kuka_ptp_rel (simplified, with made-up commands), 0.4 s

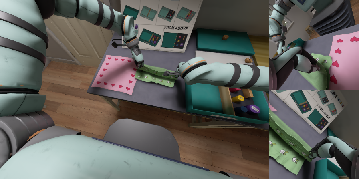R joints 78 56 -73 129 76 -113 137, 474 -126 67, 2 0 -100, 99 -16 2, 0, tips 12 36 106, 18 43 106, 3 39 106. L joints 116 44 -125 84 -31 66 49, 492 89 66, 0 -2 -100, 63 77 -1, 0, tips 11 -31 105, 16 -42 105, 3 -39 106. Torso joints 177. Base. Head 13 54. Camera 169 16 489, 38 13 -91, 22 -97 -5

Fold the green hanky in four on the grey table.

R: PTP_REL {A1 -4.04, A2 -2.65, A3 -4.46, A4 3.25, A5 -4.17, A6 -4.70, A7 8.47}
L: PTP_REL {A1 -2.83, A2 0.61, A3 -0.58, A4 5.90, A5 0.04, A6 -7.87, A7 1.33}
L: GRIP(0.3)
